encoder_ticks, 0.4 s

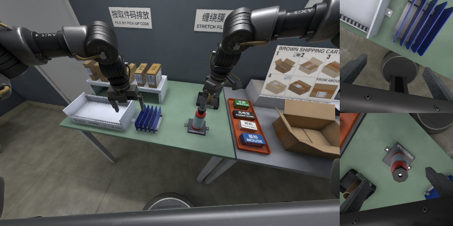R joints 124 26 -118 103 -71 26 125, 524 -213 239, 0 0 -100, -63 77 0, 110. L joints 111 23 -100 103 -84 18 169, 513 169 212, 0 0 -100, 0 -100 0, 110. Torso joints 723. Base. Camera 129 -3 597, 67 -3 -74, -5 -100 0
3453,2341,703,3223,1242,2345,3473,110,3306,2315,905,3221,1096,2252,3970,110,723,0,0,2048

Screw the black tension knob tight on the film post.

3517,2384,684,3272,1235,2380,3466,110,3305,2315,904,3220,1097,2251,3968,110,723,0,0,2048
